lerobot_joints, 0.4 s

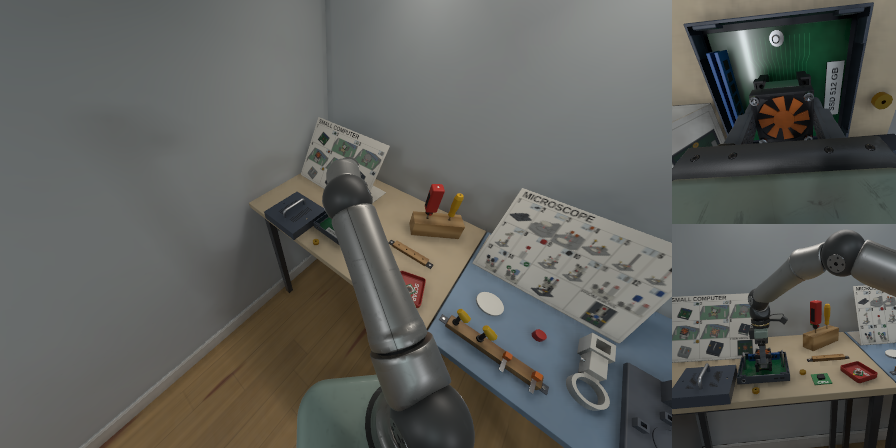R joints -18 61 -28 64 28 62 127, 707 46 65, 0 0 -100, -67 74 0, 59. Torso joints 587. Head -5 46. Camera 13 143 740, 69 -6 -72, -8 -100 0
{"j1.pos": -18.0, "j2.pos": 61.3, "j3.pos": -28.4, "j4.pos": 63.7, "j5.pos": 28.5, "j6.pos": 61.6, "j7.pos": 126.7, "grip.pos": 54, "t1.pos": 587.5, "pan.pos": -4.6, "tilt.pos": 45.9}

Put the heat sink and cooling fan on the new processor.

{"j1.pos": -17.9, "j2.pos": 62.4, "j3.pos": -27.8, "j4.pos": 64.3, "j5.pos": 28.9, "j6.pos": 59.2, "j7.pos": 125.9, "grip.pos": 45, "t1.pos": 587.5, "pan.pos": -4.7, "tilt.pos": 45.9}
